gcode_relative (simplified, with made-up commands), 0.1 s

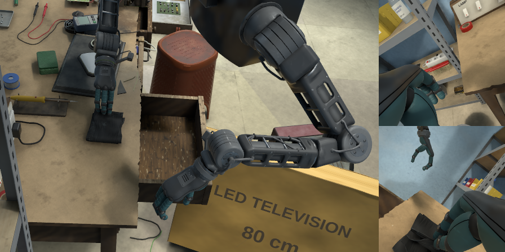R 352 -82 771, 20 43 -88, 36 80 48, 0, tips 15 41 125, 21 51 126, 4 49 126, -13 47 121. L 350 359 827, 0 1 -100, -100 7 0, 55, tips 15 -12 125, 21 -82 126, 4 -82 125, -13 -82 121. Base. Camera 797 975 1870, -42 -57 -70, -87 48 13

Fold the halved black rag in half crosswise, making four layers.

T1 G91 G1 X-0.2 Y-1.0 Z-6.1 A1.4 B-0.3 C0.3 S0.2
T2 G91 G1 X0.0 Y0.0 Z0.0 A0.0 B0.0 C0.0 S55.1
